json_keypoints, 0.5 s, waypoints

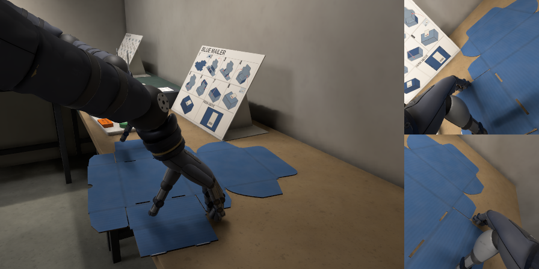R 455 -414 825, -19 2 -98, 97 -13 -19, 96, tips 15 -12 123, 21 106 124, 4 103 125, -13 107 122, -28 104 102. L 494 -21 828, -19 3 -98, -97 10 20, 96, tips 15 12 123, 21 -106 124, 5 -107 125, -13 -107 122, -28 -104 102. Base. Camera 249 -892 1170, 43 84 -34, 89 -45 1
{"right": {"points": [478.3, -416.6, 942.9, 398.7, -406.8, 836.5, 511.5, -421.8, 813.9], "thumb": [15.0, -12.2, 123.0], "index": [20.9, 105.9, 124.1], "middle": [4.0, 103.4, 125.2], "ring": [-12.5, 106.7, 121.6], "little": [-28.1, 104.4, 102.2]}, "left": {"points": [517.2, -24.1, 945.6, 437.3, -14.8, 839.3, 550.4, -26.9, 816.5], "thumb": [15.0, 12.1, 123.0], "index": [21.1, -105.9, 124.2], "middle": [4.6, -107.4, 125.2], "ring": [-12.6, -106.9, 121.5], "little": [-28.1, -104.4, 102.2]}, "base": [0.0, 0.0, 0.000]}

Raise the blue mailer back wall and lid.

{"right": {"points": [466.5, -401.9, 939.8, 385.0, -403.9, 834.4, 498.5, -401.4, 810.4], "thumb": [14.9, -12.0, 123.1], "index": [21.1, 105.6, 124.3], "middle": [4.4, 104.6, 126.5], "ring": [-12.6, 106.7, 121.6]}, "left": {"points": [460.1, -1.5, 943.9, 378.7, -2.1, 838.3, 492.3, -0.4, 814.5], "thumb": [15.0, 12.0, 123.1], "index": [21.1, -105.6, 124.2], "middle": [4.0, -105.2, 125.9]}}
